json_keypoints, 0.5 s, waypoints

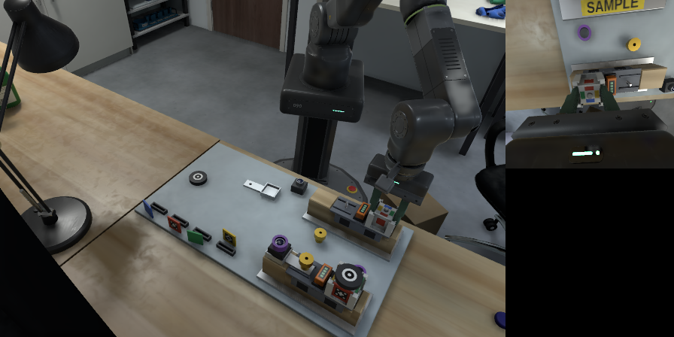R 625 166 856, 0 0 -100, -38 -92 0, 40. Base. Camera 1187 1 1425, -73 -15 -66, -22 98 2
{"arm": {"points": [624.7, 166.3, 976.3, 636.1, 194.3, 856.4, 613.2, 138.6, 856.3]}, "base": [0.0, 0.0, 0.000]}

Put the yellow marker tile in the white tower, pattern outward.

{"arm": {"points": [626.3, 164.6, 991.2, 638.3, 195.7, 871.1, 613.2, 133.2, 871.2]}, "base": [0.4, -0.3, 0.000]}
